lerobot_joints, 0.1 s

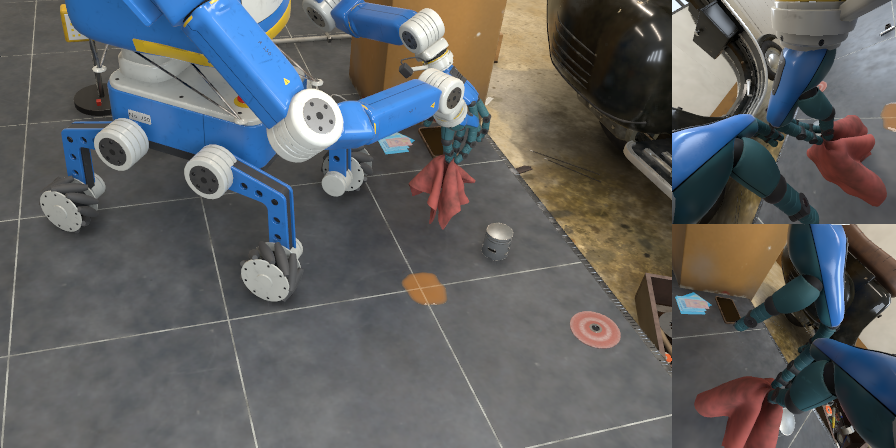R joints 46 14 -64 80 45 -50 4, 506 138 212, 0 0 -100, 45 89 0, 0, tips 18 36 125, 22 52 126, 3 45 123. L joints 2 30 -22 119 10 -74 33, 484 200 238, 0 0 -100, -100 0 0, 96, tips 15 12 123, 21 -106 124, 4 -106 125. Torso joints 75. Base. Camera 721 -1158 1070, -26 72 -64, 92 38 5
{"right_j1.pos": 46.2, "right_j2.pos": 14.4, "right_j3.pos": -63.9, "right_j4.pos": 79.6, "right_j5.pos": 44.8, "right_j6.pos": -49.8, "right_j7.pos": 4.4, "right_grip.pos": 0, "right_thumb_x.pos": 17.7, "right_thumb_y.pos": 36.0, "right_thumb_z.pos": 124.9, "right_index_x.pos": 21.5, "right_index_y.pos": 51.6, "right_index_z.pos": 126.0, "right_middle_x.pos": 3.4, "right_middle_y.pos": 44.7, "right_middle_z.pos": 123.5, "left_j1.pos": 1.6, "left_j2.pos": 30.3, "left_j3.pos": -21.9, "left_j4.pos": 118.5, "left_j5.pos": 9.6, "left_j6.pos": -74.3, "left_j7.pos": 33.4, "left_grip.pos": 100, "left_thumb_x.pos": 15.1, "left_thumb_y.pos": 12.0, "left_thumb_z.pos": 123.1, "left_index_x.pos": 21.2, "left_index_y.pos": -105.6, "left_index_z.pos": 124.2, "left_middle_x.pos": 4.1, "left_middle_y.pos": -106.2, "left_middle_z.pos": 125.3, "t1.pos": 75.0, "forward.pos": 0.0, "left.pos": 0.0, "turn_left.pos": 0.0}

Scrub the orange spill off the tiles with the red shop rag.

{"right_j1.pos": 46.2, "right_j2.pos": 14.4, "right_j3.pos": -63.9, "right_j4.pos": 79.6, "right_j5.pos": 44.9, "right_j6.pos": -49.7, "right_j7.pos": 4.3, "right_grip.pos": 0, "right_thumb_x.pos": 20.3, "right_thumb_y.pos": 75.1, "right_thumb_z.pos": 104.1, "right_index_x.pos": 17.5, "right_index_y.pos": 24.0, "right_index_z.pos": 111.5, "right_middle_x.pos": 5.5, "right_middle_y.pos": 36.5, "right_middle_z.pos": 118.2, "left_j1.pos": 1.6, "left_j2.pos": 30.2, "left_j3.pos": -21.9, "left_j4.pos": 118.5, "left_j5.pos": 9.5, "left_j6.pos": -74.4, "left_j7.pos": 33.4, "left_grip.pos": 100, "left_thumb_x.pos": 15.1, "left_thumb_y.pos": 12.0, "left_thumb_z.pos": 123.1, "left_index_x.pos": 21.2, "left_index_y.pos": -105.6, "left_index_z.pos": 124.2, "left_middle_x.pos": 4.1, "left_middle_y.pos": -106.2, "left_middle_z.pos": 125.3, "t1.pos": 75.0, "forward.pos": 5.2, "left.pos": -2.9, "turn_left.pos": 2.5}
